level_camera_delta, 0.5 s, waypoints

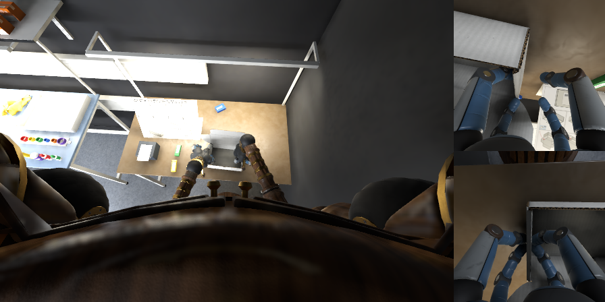R 107 1069 361, 0 100 1, -63 0 77, 11, tips 0 -18 170, 15 2 169, 4 13 167, -14 -4 167. L -145 1034 399, 7 78 62, -64 51 -58, 70, tips 0 44 179, 50 2 180, -1 -45 179, -44 0 178. Base. Head 2 69. Camera 1111, 0 93 36, 100 0 0

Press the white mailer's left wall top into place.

R502503498500500500489t500502498i489498493m496494497r506504497 L500513505496502502499t500500500i485499496m501501499r500500500 B500501500 E499500
